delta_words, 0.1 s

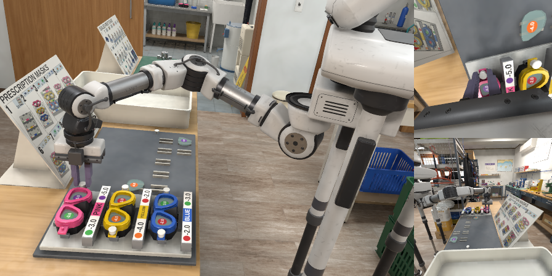R -267 547 738, 0 100 0, 100 0 3, 19. Base. Camera 619, 5 46 89, 99 -11 0

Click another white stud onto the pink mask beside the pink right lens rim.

R right 0 tipaway 0 open 13 B500500500
